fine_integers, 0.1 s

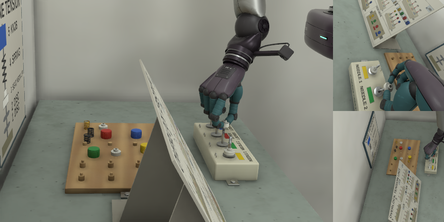R 340 60 70, 0 0 -100, 64 77 0, 7, tips 18 31 107, 19 62 108, 7 44 63, -10 43 56, -22 42 51. Base. Camera 511 1062 423, -4 -95 -30, -100 3 5
33955,6039,7028,10695,29534,-34,732,1806,3078,10659,1863,6170,10795,665,4450,6283,-998,4311,5587,-2167,4160,5102,0,0,0

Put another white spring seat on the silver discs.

33949,6064,6681,10698,29540,-31,0,1832,3837,10277,1914,5318,10409,666,4452,6274,-1011,4340,5566,-2110,4111,5133,0,-6,0
